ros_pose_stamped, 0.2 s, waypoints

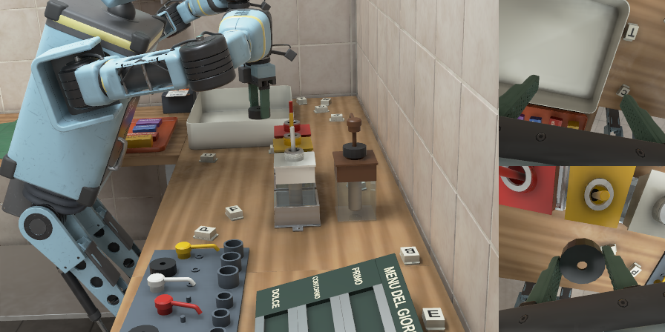R 442 -112 235, -1 0 -100, 41 -91 0, 54. L 383 404 291, 0 0 -100, -2 -100 0, 110. Base. Camera 481 -1792 684, -4 94 -33, 100 2 -6
right_pose: {position: {x: 0.4416, y: -0.1118, z: 0.2349}, orientation: {x: 0.978, y: 0.207, z: -0.004, w: 0.001}}
right_gripper: {position: 0.0539}
left_pose: {position: {x: 0.3832, y: 0.4039, z: 0.2914}, orientation: {x: 1.000, y: -0.008, z: -0.002, w: 0.001}}
left_gripper: {position: 0.1098}
base: {forward: 0.0000, left: 0.0000, turn_left: 0.000}

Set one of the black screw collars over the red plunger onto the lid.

right_pose: {position: {x: 0.4716, y: -0.0719, z: 0.2540}, orientation: {x: 0.966, y: 0.258, z: 0.001, w: -0.002}}
right_gripper: {position: 0.0439}
left_pose: {position: {x: 0.3830, y: 0.4040, z: 0.2911}, orientation: {x: 1.000, y: -0.008, z: -0.002, w: 0.001}}
base: {forward: -0.0002, left: -0.0001, turn_left: 0.000}
